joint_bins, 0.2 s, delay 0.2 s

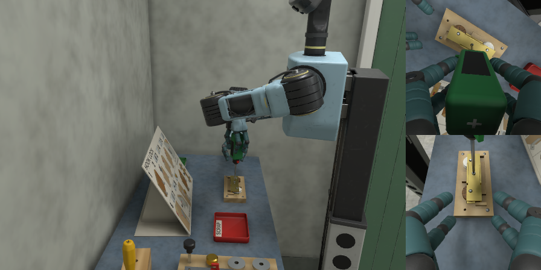R joints 0 49 -13 84 98 -89 -18, 345 -278 111, -20 74 -64, 97 26 0, 50, tips 18 -33 131, 19 33 131, -19 33 131, -19 -33 131. L joints 71 -14 -94 80 -108 88 -131, 314 -163 201, -1 1 -100, -69 72 1, 35, tips 18 27 130, 19 -25 130, -19 -25 130, -19 23 130. Torso joints 841. Base. Camera 47 1083 706, 30 -89 -33, -95 -32 1

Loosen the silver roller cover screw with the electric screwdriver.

126 128 129 131 128 129 129 115 128 128 128 128 128 128 128 128 128 128 128 128 137 144 137 156 127 130 141 46 128 128 128 128 128 128 128 128 128 128 128 128 128 128 128 128
